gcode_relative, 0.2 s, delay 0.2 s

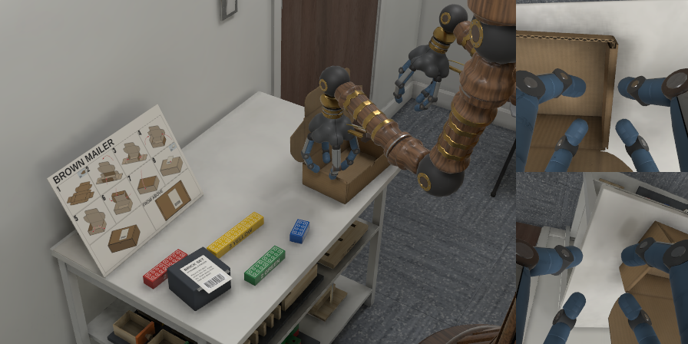R 632 -250 164, 21 28 -94, 18 93 31, 66, tips 0 -43 179, 43 0 179, 0 43 179, -42 0 179. L 611 127 101, 1 0 -100, -84 55 -1, 57, tips 0 38 179, 38 0 179, 0 -38 179, -38 0 179. Base. Camera -609 1475 1445, 60 -53 -60, -67 -75 -1

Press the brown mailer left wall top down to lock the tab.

T1 G91 G1 X0.0 Y0.0 Z0.0 A0.0 B0.0 C0.0 S66.5
T2 G91 G1 X-2.9 Y0.4 Z1.2 A0.0 B-0.1 C7.6 S34.7
T2 M100 (thumb) 0.0 -4.2 -1.4
T2 M100 (index) -7.2 0.0 -2.5
T2 M100 (middle) 0.0 7.2 -2.5
T2 M100 (ring) 6.4 0.5 -2.9
